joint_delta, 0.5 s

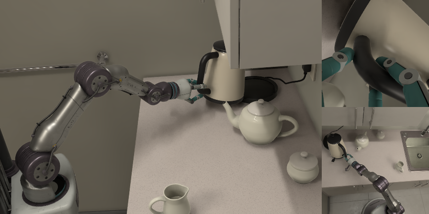R joints -20 43 90 -26 0, 655 213 116, 90 32 -30, 28 9 96, 17, tips 0 -33 123, 6 3 125, -5 3 123. Torso joints 577. Camera 206 -1058 913, 19 82 -54, 96 -28 -9

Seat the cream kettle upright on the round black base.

R498528287793501484t500519495i490494494m507496496
